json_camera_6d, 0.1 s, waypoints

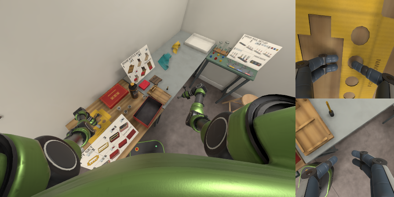R 346 -18 1025, -12 17 98, 93 -31 17, 35, tips 0 -27 146, 12 25 146, -12 25 147. L -500 261 996, -1 47 88, 80 53 -28, 28, tips 0 23 130, 12 -22 131, -12 -22 131. Base. Camera 1783, 0 -47 -88
{"right": {"position": [0.346, -0.018, 1.025], "rotation": [-0.335, -0.935, 0.120, 0.934, -0.312, 0.173], "gripper": 0.035, "thumb": [0.000, -0.027, 0.146], "index": [0.012, 0.025, 0.146], "middle": [-0.012, 0.025, 0.147]}, "left": {"position": [-0.500, 0.261, 0.996], "rotation": [0.597, -0.705, 0.381, 0.802, 0.529, -0.278], "gripper": 0.028, "thumb": [0.000, 0.023, 0.130], "index": [0.012, -0.022, 0.131], "middle": [-0.012, -0.022, 0.131]}, "base": [0.000, 0.000, 0.000]}

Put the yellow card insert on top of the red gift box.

{"right": {"position": [0.346, -0.018, 1.024], "rotation": [-0.332, -0.936, 0.113, 0.936, -0.312, 0.166], "gripper": 0.035, "thumb": [0.000, -0.026, 0.145], "index": [0.012, 0.025, 0.146], "middle": [-0.012, 0.026, 0.147]}, "left": {"position": [-0.500, 0.263, 0.998], "rotation": [0.604, -0.702, 0.377, 0.797, 0.533, -0.284], "gripper": 0.028, "thumb": [0.000, 0.023, 0.129], "index": [0.012, -0.022, 0.131], "middle": [-0.012, -0.022, 0.131]}, "base": [0.001, 0.000, -0.001]}
